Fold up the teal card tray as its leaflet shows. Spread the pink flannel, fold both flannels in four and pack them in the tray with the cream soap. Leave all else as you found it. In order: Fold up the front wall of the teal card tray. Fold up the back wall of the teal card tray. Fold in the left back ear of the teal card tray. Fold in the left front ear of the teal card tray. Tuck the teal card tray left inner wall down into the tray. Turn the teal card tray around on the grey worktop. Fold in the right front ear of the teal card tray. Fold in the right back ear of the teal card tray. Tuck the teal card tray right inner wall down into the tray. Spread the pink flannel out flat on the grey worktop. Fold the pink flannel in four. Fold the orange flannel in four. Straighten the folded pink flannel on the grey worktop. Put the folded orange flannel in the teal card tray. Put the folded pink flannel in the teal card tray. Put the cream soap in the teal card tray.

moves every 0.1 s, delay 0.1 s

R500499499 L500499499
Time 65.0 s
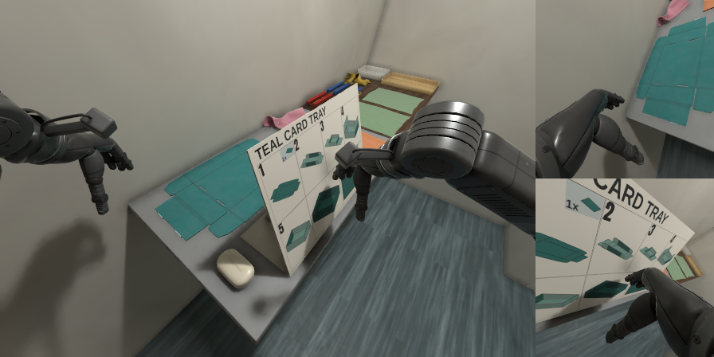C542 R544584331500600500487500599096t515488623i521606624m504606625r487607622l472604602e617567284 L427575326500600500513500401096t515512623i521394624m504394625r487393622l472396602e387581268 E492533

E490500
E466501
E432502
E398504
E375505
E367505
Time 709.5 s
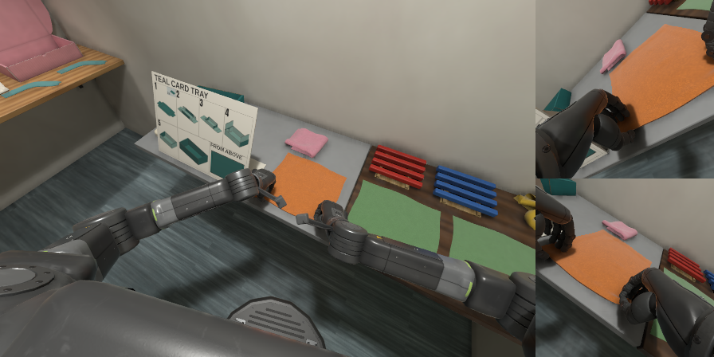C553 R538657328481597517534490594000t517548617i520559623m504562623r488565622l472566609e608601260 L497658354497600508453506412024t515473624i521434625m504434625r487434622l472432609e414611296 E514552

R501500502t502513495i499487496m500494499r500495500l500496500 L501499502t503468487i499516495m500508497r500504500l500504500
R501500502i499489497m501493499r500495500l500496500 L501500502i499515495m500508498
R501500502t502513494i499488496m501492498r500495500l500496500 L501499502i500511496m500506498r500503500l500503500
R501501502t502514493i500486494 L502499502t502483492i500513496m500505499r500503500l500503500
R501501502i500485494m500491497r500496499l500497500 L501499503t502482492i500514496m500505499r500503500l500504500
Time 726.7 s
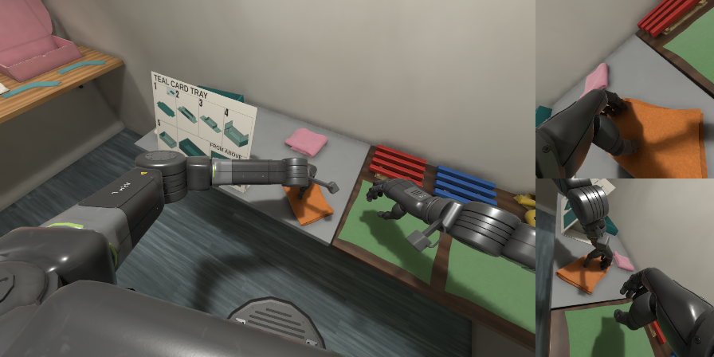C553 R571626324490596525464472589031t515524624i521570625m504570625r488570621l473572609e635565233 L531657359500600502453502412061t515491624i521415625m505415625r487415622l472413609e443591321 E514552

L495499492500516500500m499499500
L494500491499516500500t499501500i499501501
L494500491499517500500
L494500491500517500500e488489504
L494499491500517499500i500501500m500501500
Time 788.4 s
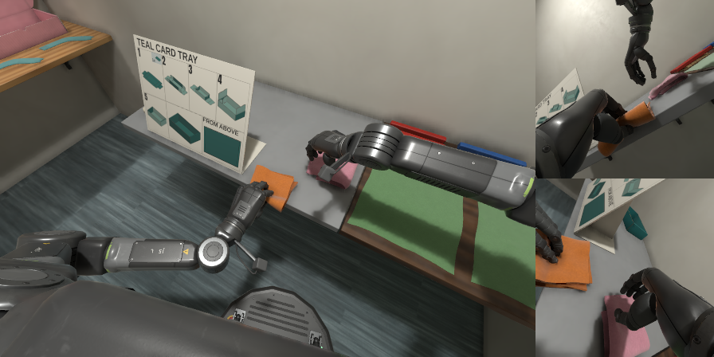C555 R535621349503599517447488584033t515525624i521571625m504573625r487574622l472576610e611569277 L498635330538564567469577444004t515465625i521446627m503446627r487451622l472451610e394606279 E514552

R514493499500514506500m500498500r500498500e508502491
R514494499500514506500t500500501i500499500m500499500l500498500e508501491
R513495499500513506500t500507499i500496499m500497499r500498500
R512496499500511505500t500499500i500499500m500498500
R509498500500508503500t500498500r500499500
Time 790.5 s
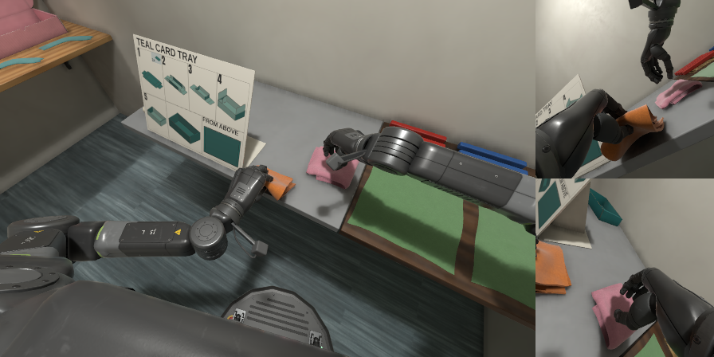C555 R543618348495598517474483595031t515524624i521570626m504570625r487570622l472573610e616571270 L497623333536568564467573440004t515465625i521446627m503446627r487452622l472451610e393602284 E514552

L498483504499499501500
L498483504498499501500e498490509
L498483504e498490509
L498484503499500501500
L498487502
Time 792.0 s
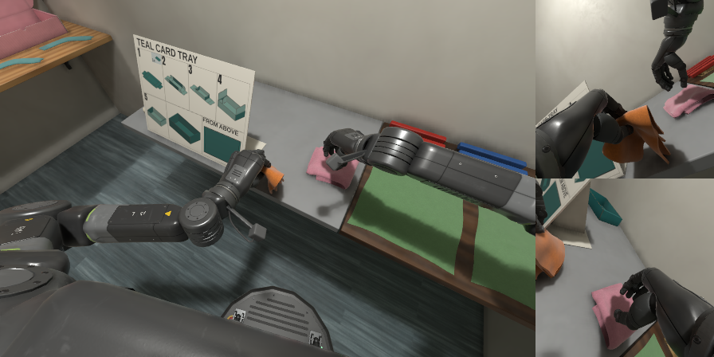C555 R543618348495598517474483595031t515524624i521570626m504570625r487570622l472573610e616571270 L496612336533571562467571437004t515465625i521446627m503446627r487452622l472451610e392596289 E514552

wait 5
R500500499 L500500499
R500501499e499498500 Le500496498
Re498496498 Le500493497
Re497492497 L501499500e500489495
Re496491497 Le501487493
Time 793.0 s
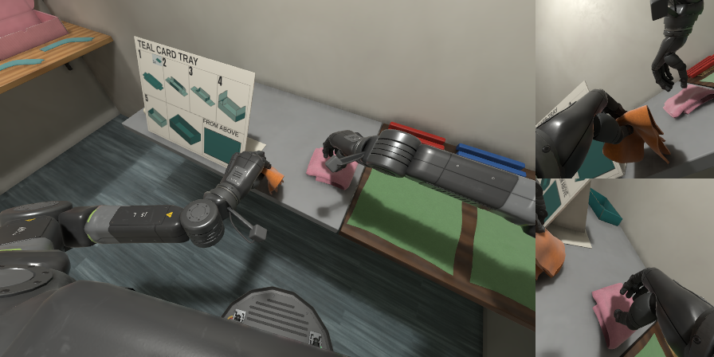C555 R543620349495598517474482595031t515524624i521570626m504570625r487570622l472573610e616572271 L496613337533571562467571437004t515465625i521446627m503446627r487452622l472451610e392597289 E514552

Re495489496 Le501485492
Re495489497 Le501484492
Re495489497 Le501484493
R500499500e495489497 Le501485493
Re496490497 L500499499e501486494
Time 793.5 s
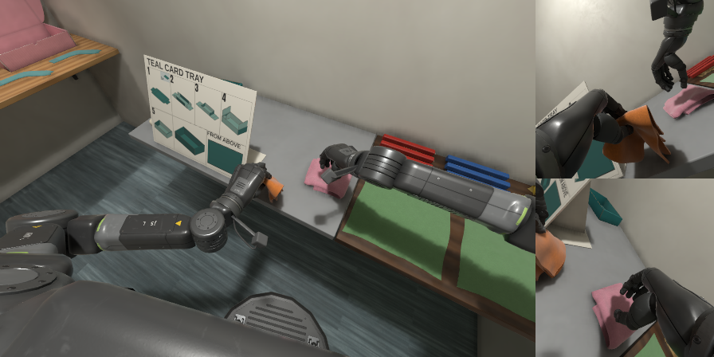C553 R544630352495598517474483595031t515524624i521570626m504570625r487570622l472573610e614577272 L497624340533571562467571437004t515465625i521446627m503446627r487452622l472451610e394600289 E514552

R500499499e496492498 Le501489495
R500499499e498494499 L500499499
Re499497499
hold
hold
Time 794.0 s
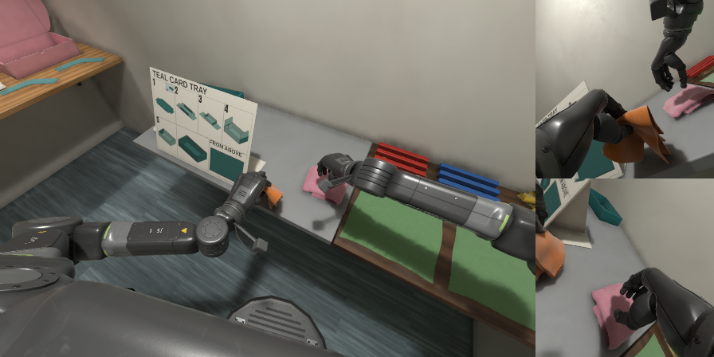C553 R544637353495598517474483595031t515524624i521570626m504570625r487570622l472573610e613580273 L497631341533571562467571437004t515465625i521446627m503446627r487452622l472451610e395602288 E514552

hold
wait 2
R501498499499504500500t500499500i500501500 L498498496
R501499500499508501500m500501500r500501500 L495497493
R501499501498512501500 L491497488
R501499502497516501500t500499500i500501500r500502500l500501500 L489497486500499500500
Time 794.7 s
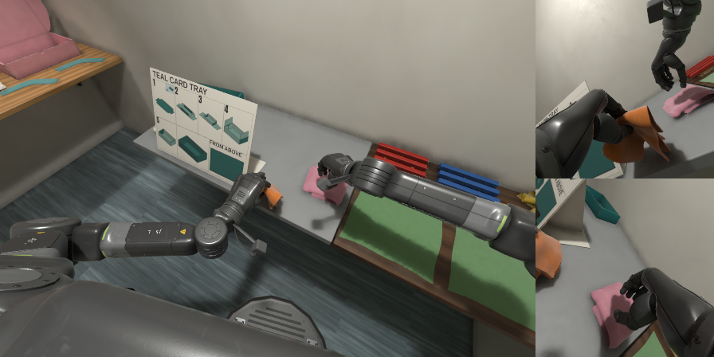C553 R544637353496599516479483596032t515524624i521570626m504570625r487570622l472573610e612581273 L497630340533571562467571437004t515465625i521446627m503446627r487452622l472451610e394602287 E514552

R501499502496518502500t500499500m500501500r500501500 L488498484
R501500502497518502500t500498500i500501500m500501500r500501500 L487498485500498500500
R502499502497518502500 L487498486
R502499502497518501500i500501500m500501500r500501500l500501500e487503510 L487498487500498500500
R502499502496519501500 L487498489
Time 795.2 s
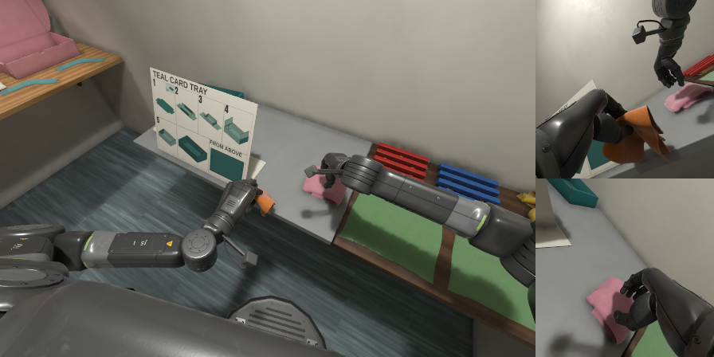C553 R545637354496599512507488599035t515522624i521571626m504572625r487572622l472574610e608585276 L491630333532571563468571437004t515465625i521446627m503446627r487452622l472451610e389600283 E514552

R501500503496518501500t500499500i500501500m500501500r500501500l500502500 L487499490
R501501502496518502500i500501500m500501500r500501500 L488499491500499500500
R502500502497518502500t500498500i500502500m500501500r500501500 L488499492500498500500
R502499502497519502500t500499500m500501500r500501500 L489499493
R503500502497518501500t500499500m500501500r500501500l500501500 L489499495500498500500
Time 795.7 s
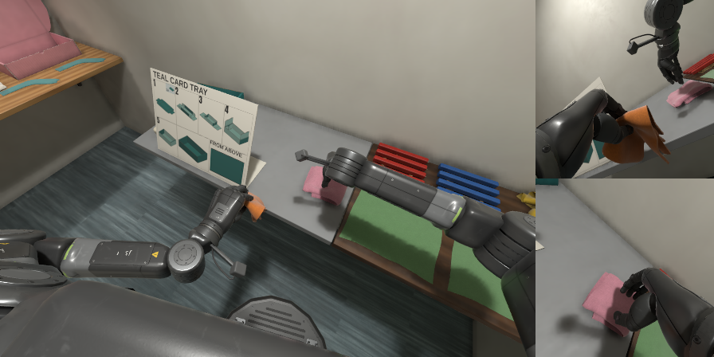C553 R545638356496600507537495593037t515521624i521573626m504573625r487574622l472576610e601587280 L484630329531571564470571436004t515465625i521446627m503446627r487452622l472451610e385596279 E514552

R502500502496518502500t500499500m500501500 L489499496
R502500503496518503500i500501500m500501500r500501500e485501510 L488499497500498500500e492490499
R502501503497518504500 L487500497
R501501503498518504500t500499500m500501500r500501500l500501500 L487500498
R500501503497518504500 L486500499500499500500
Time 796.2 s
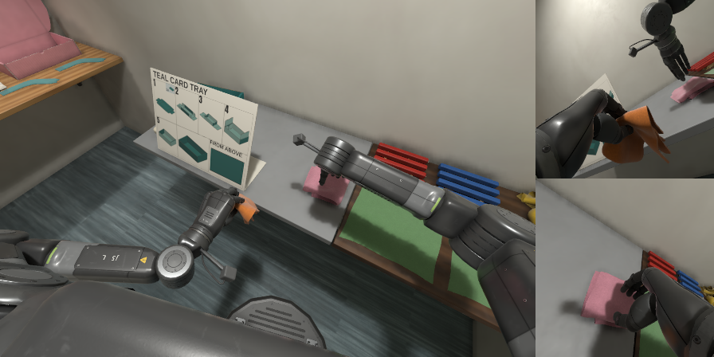C553 R546638357493600502564503577040t515519624i521575626m504574625r487575622l472577610e594589284 L478630327529571564471571435004t515465625i521446627m503446627r487452622l472451610e381591277 E514552

R500501504497518504500t500499500i500501500m500501500r500501500l500501500 L486500499500498500500
R500502504497518504500 L485501500500498500500
R499503504498518504500t500499500m500501500r500501500l500501500 L484501501500498500500
R498503505498518504500 L484501502
R498503505498518505500t500498500i500501500m500501500r500501500l500501500e483499508 L484502502500498500500
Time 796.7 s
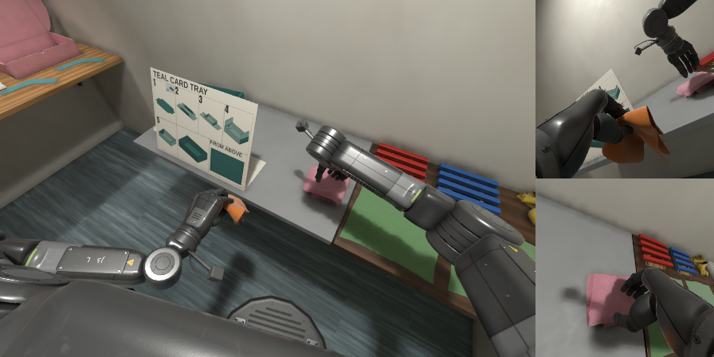C553 R546639359487599501584511554042t515519624i521576626m504576625r487576622l473578610e586591288 L471630327528571565473571435004t515465625i521446627m503446627r487452622l472451610e377585275 E514552

R497503505497518505500 L483502503
R498502505497517504500r500501500 L483502504500498500500
R498502504498514503500 L482502506
R499502503499511503500 L482502506500498500500
R499502501 L482502507
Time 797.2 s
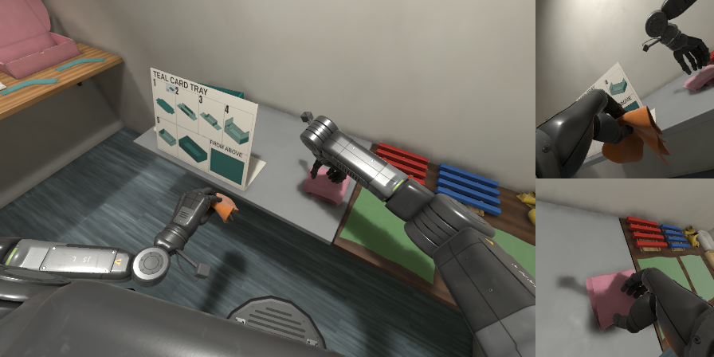C553 R544641362480598501594519527045t514517624i521577626m504577625r487577622l473579610e577591291 L462632329527571566475571434004t515465625i521446627m503446627r487452622l472451610e374579274 E514552

R501504500 L484503507500498501500
R501505499500500500500 L486502507
R501507499 L489501505
R500508499
R500509500
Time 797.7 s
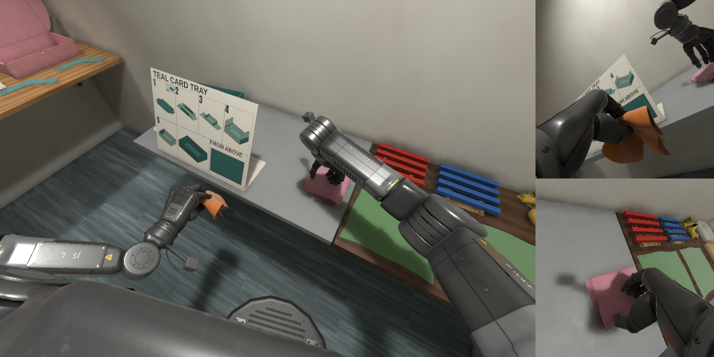C553 R544644362478598502595521522045t514517624i521577626m504577625r487577622l473579610e576591291 L454633333524571566476571433004t514465625i521446627m503446627r487452622l472451610e372574273 E514552

R501508500 L501499499
R501508499
R501509499
R501509499
R501506499
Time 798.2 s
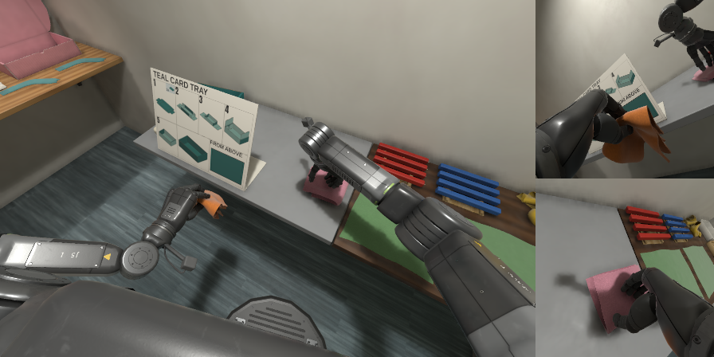C553 R544648362478598501595521522045t514517624i521577626m504577625r487577622l473579610e575593290 L454634333524571566476571433004t514465625i521446627m503446627r487452622l472451610e372573273 E514552

R501504499
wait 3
Ri499501499m500501500
L501499500
L502499500
hold
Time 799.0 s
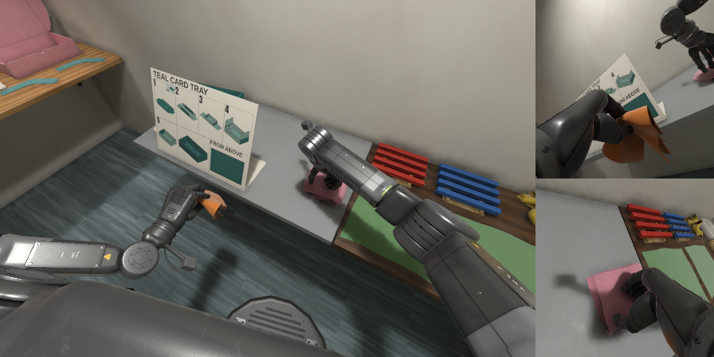C553 R544650362478598502595521522045t514517624i521577625m504577625r487577622l473579610e574594290 L454634333524571566476571433004t514465625i521446627m503446627r487452622l472451610e372573273 E514552

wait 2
Ri501501501
R500500499500499500500
R500500499500497500500
R500500498500495500500
R500500497500494500500r501501500
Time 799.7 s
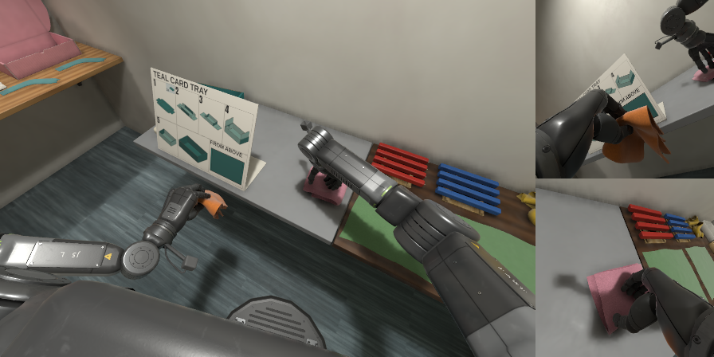C553 R544651362479598501595520524045t514517624i521577626m504577625r487577622l473579610e574594290 L454634333524571566476571433004t514465625i521446627m503446627r487452622l472451610e372573273 E514552

R499500496500493500500
R498500495500492501500i500499500m499501500
R498500494500492501500
R498500494500491500500
R498500493500490500500
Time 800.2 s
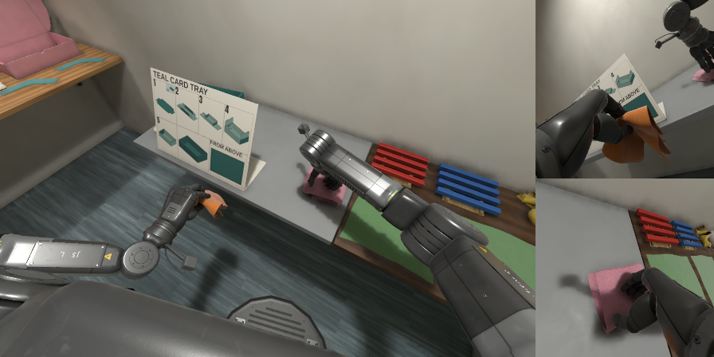C553 R543650360479598499592521535046t514517624i521578626m504577625r488578622l473579610e578595288 L454634333524571566476571433004t514465625i521446627m503446627r487452622l472451610e372573273 E514552

R497500492500489500500i499499500r499500500e511499497
R498500491500489501500
R497499491500488501500i499498500m500500501
R497500490500487501500
R496500489500486500500r500499500
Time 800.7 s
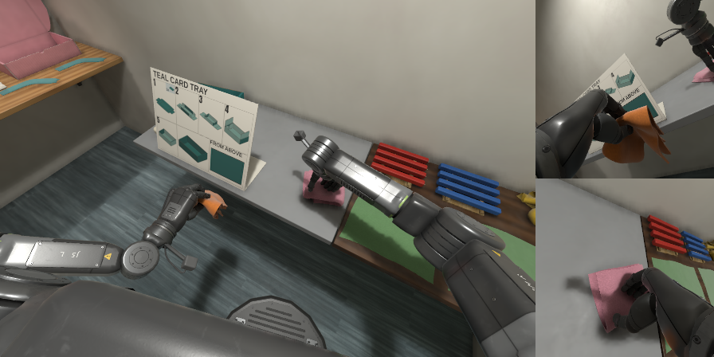C553 R541650356479598495583520553045t514517624i520577626m503578625r487578622l473579610e583595286 L454633333524571566476571433004t514465625i521446627m503446627r487452622l472451610e372573273 E514552

R496500488500486500500i501499499m501500500
R496500488499486500500
R496500488499486500500m501499500
R496500488500486501500
R496500487500486501500
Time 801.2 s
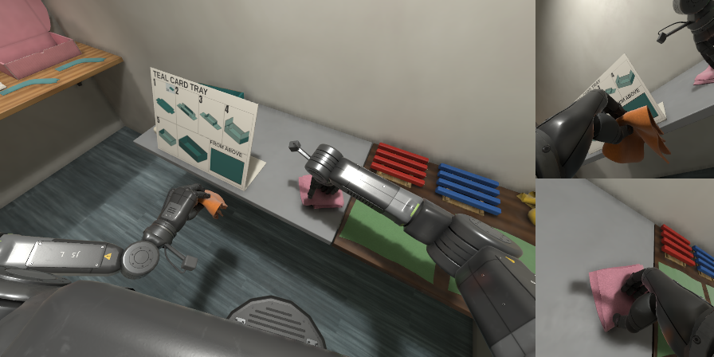C553 R539650350482598489568520571045t514517624i521576625m504577626r487577622l473579610e588595283 L454633333524571566476571433004t514465625i521446627m503446627r487452622l472451610e372573273 E514552

R497500487500486501500i500501501r500501500
R497500488500486500500
R497500488500487500500e510497496
R497500488499488500500m499500499
R497500488499488501500
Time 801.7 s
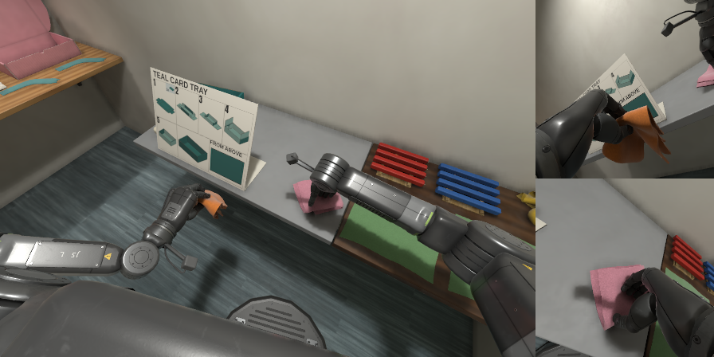C553 R537650345485598486550520584045t514517624i521577626m505577626r487577622l473579610e594595280 L454633333524571566476571433004t514465625i521446627m503446627r487452622l472451610e372573273 E514552

R498500490500490501500
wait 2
Ri499499499
hold
R501500499500499500500m500500501
R500500494500495500500
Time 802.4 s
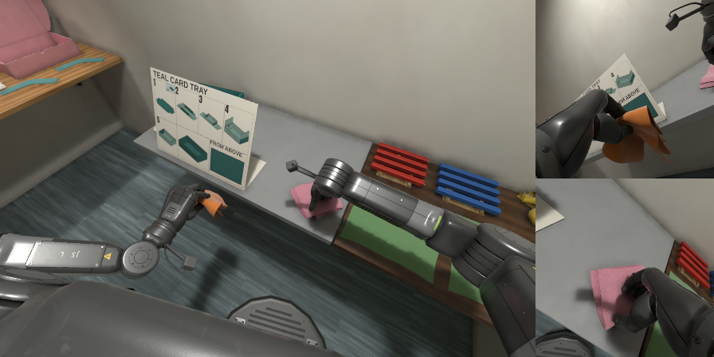C553 R536650341486598484540520589045t514517624i520577625m504577625r487578622l473579610e597595278 L454633333524571566476571433004t514465625i521446627m503446627r487452622l472451610e372573273 E514552

R498500488500490500500
R497500485499487500500
R497500485499486500500m500499500
R498500486500487500500i501500501
R499500486500488500500
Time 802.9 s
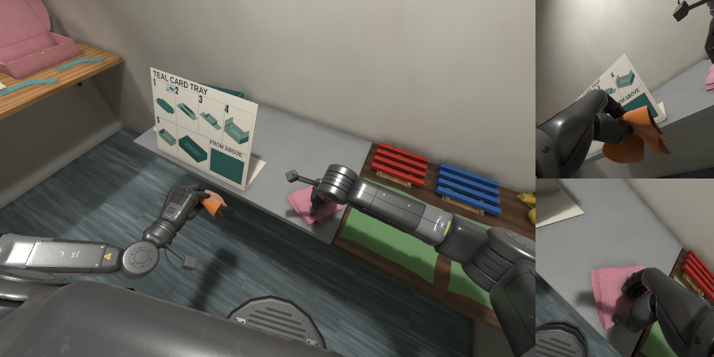C553 R535650336489598482524520595045t514517624i520577625m504577625r487578622l473579610e600594276 L454633333524571566476571433004t514465625i521446627m503446627r487452622l472451610e372573273 E514552

R499500488500489501500
R499500489499489501500
R499500489499490500500e507495497
R500500489500490500500i500499500m501500500e507495497
R500500490500491500500e507496497
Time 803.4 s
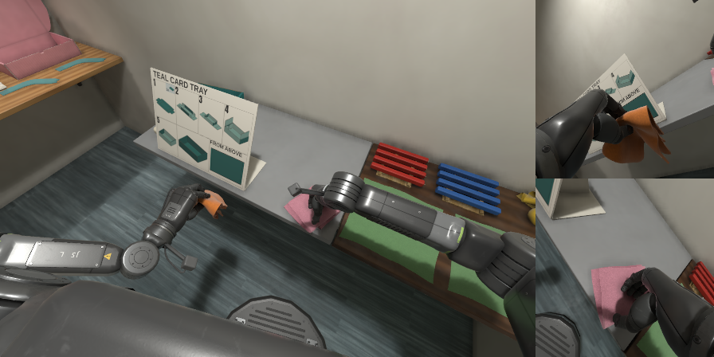C553 R534650330493598480506521598045t514517624i521577626m504577625r487578622l473579610e604593274 L454633333524571566476571434004t514465625i521446627m503446627r487452622l472451610e372573273 E514552

R500500490500491500500
R500500491499491500500
R500500491499491501500
R500500492500492501500
R500500493500493500500m499500500
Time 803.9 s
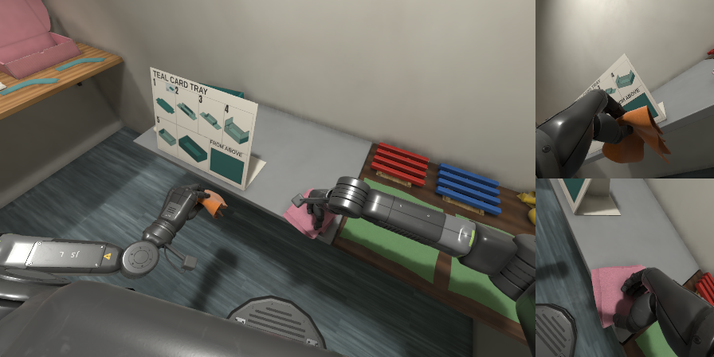C553 R534650326496598479491521597045t514517624i521577626m505577625r487578622l473579610e607592272 L454633333524571566476571433004t514465625i521446627m503446627r487452622l472451610e372573273 E514552

R500500494500494500500
R500500495500495500500i500500499
R501500495500496500500r500499500
R501500495499496500500
R501500496
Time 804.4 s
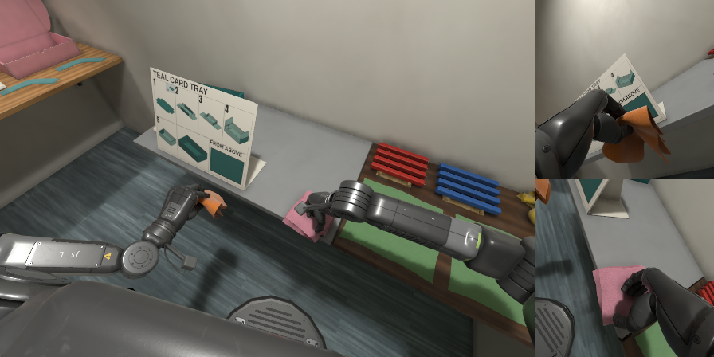C553 R534650323498598479482520596045t514517624i521577625m504577625r487577622l473579610e608591271 L454633333524571566476571434004t514465625i521446627m503446627r487452622l472451610e372573273 E514552

R501500497500497500500
R500500497500498500500
R500500498500498500500
Ri500500501r500501500
hold
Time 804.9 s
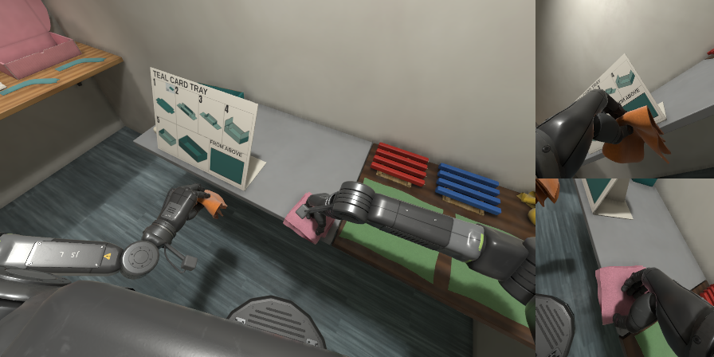C553 R534650322499598479478520595045t514517624i521577625m504577625r487577622l473579610e609591270 L454633333524571566476571434004t514465625i521446627m503446627r487452622l472451610e371573273 E514552

Rm501500500
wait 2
R501496497502501501500l500501500
R500491494505503501500t501499500i500501500m500502500r500502500l500502500
R499486491508505501500
R498484490511506501500t500498500i500502500m500502500r500502500l500502500
R497488490512506501500
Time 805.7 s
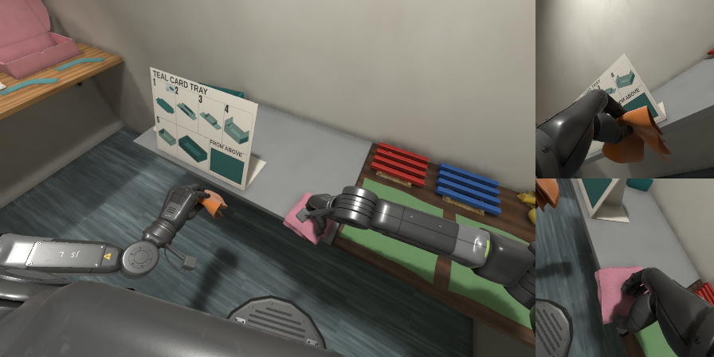C553 R533647320498599485482515597047t515516624i521577626m504578625r487579621l473580610e610591268 L454633333524571566476571433004t514465625i521446627m503446627r487452622l472451610e371573273 E514552

R497493491512507500500t500497500i500503500m500502500r500502500l500502499
R497497492512507500500e497511492
R497498493512508500500t500498500m500502500r500502500l500502500e496512493
R497499494512507499500t500498500i500502500r500502500l500502500e494513493
R496499494512507499500t500498500i500502500m500502500r500502500l500502500e492515493 L501499500
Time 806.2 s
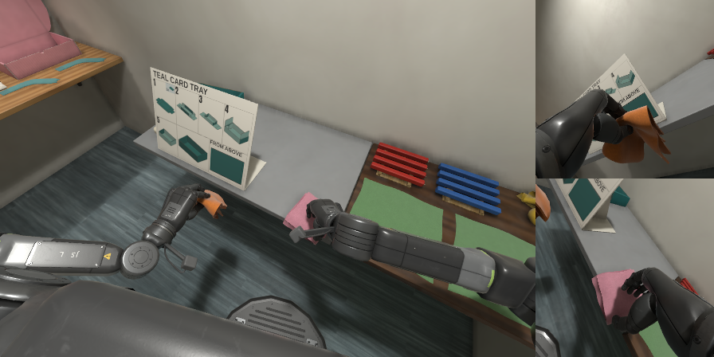C553 R532644317496600506493494600052t515513624i521581626m504580625r487581621l473583609e611596264 L454633333524571566476571434004t514465625i521446627m503446627r487452622l472451610e371573273 E514552

R497499495512507499500t500498500r500502500l500502500
R497500495512508499500t500498500i500502500m500502500r500502500l500502500
R497500495512508499500t500498500m500502500r500502500l500502500
R497500495513507499500t500498500i500502500m500503500r500502500l500502500
R498501496512507499500t500498500i500502500r500502500
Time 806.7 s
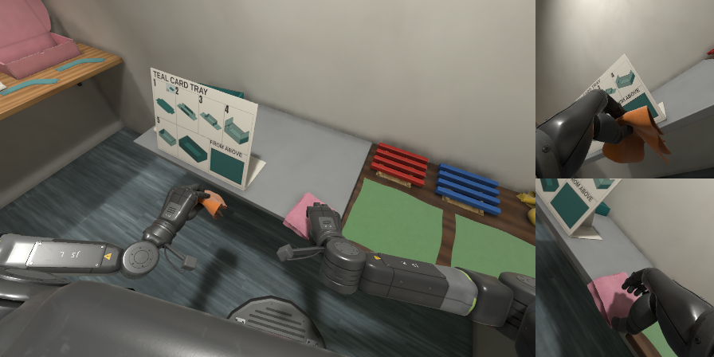C553 R530644316500597526506474596057t515511624i521583626m504583625r487584621l473586609e606604260 L454633333524571566476571434004t514465625i521446627m503446627r487452622l472451610e372573273 E514552

R497502496512508498500t500498500i500502500m500502500r500502500l500501500
R497503496511508497500t500498500i500502500m500502500r500502500l500501500
R497505496511508497500t500497500i500502500m500502500r500502500l500502500e483514498
R498507497511508497500i500502500m500502500r500502500l500502500e483513498
R498508497512508497500t500497500i500502500m500502500r500502500e482514498
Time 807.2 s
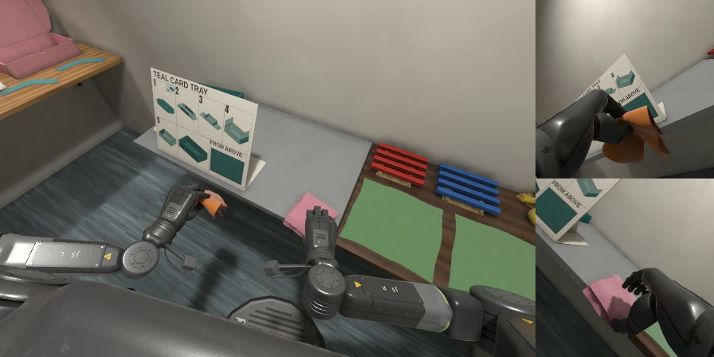C553 R529645314508589544516455588063t515508624i521586626m504586625r487587621l472589609e599612258 L454633333524571566476571434004t514465625i521446627m503446627r487452622l472451610e372573273 E514552

R497509497512508497500i500502500m500502500r500502500l500501500e481516495
R497511497512508497500t500498500i500503500m500503500r500503500l500502499e480518490
R497511499511508496500t500498500e479519484
R498513499511507496500t500497500i500503499m500502500r500502500l500503499e478520480
R498517501512506496500e478518479
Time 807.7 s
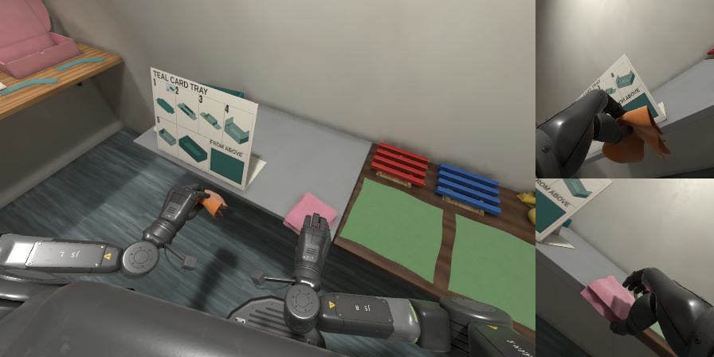C553 R527649313520578559524438574070t515504624i521590626m504590625r487590622l473589609e590619254 L454633333524571566476571434004t514465625i521446627m503446627r487452622l472451610e372573273 E514552

R498521501512506496500i500502500m500502500r500502500l499504499e477517480
R498520502510505496500e478513484
R499516501507504497500e483510488
R500508501e491505494
hold
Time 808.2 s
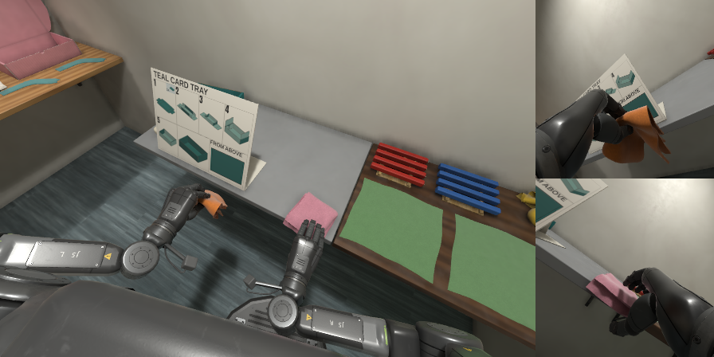C553 R526657314531565570526424560075t515502624i521592626m504592625r487592622l472592608e580627245 L454633333524571566476571434004t514465625i521446627m503446627r487452622l472451610e372573273 E514552

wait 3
R501500501
hold
hold
R501500501
R502501502i500499500m500499500r500499500
R503502504
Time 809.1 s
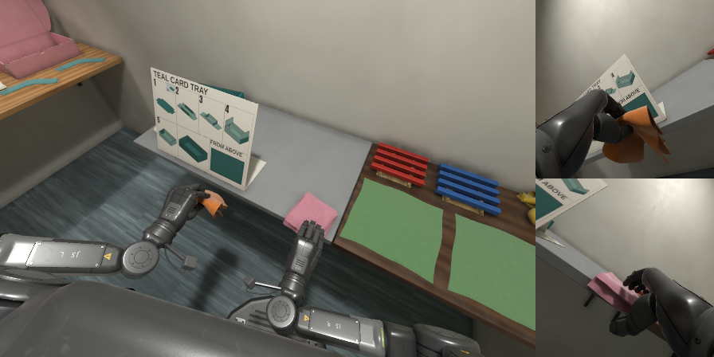C553 R526658314531564570526424559075t515502624i521592626m504592625r487593622l472592608e579627245 L454633333524571566476571434004t514465625i521446627m503446627r487452622l472451610e372573273 E514552

R504502506t500503500i499500500r500498500l500501500
R504502506t501508500i500498500m500498500
R504501507t500501500i500499500m500499500
R504501507
R505500508i500499500l500499500
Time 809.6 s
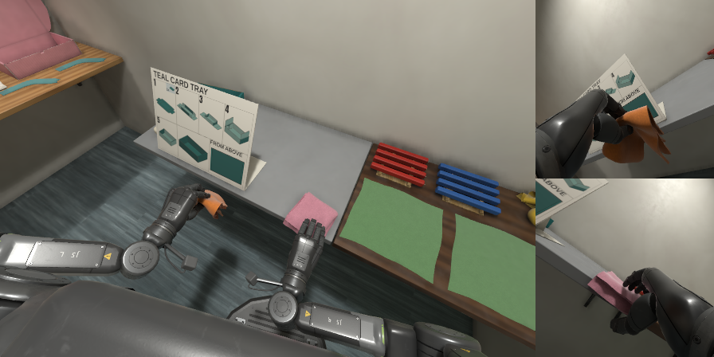C553 R528659317531564570526424559069t515506624i521590626m504590625r487591621l472593608e579627245 L454633333524571566476571434004t514465625i521446627m503446627r487452622l472451610e372573273 E514552

R505500508
R505499508m500499500
R505499508l500498501
R505500508t500501500r500499500
R505500509
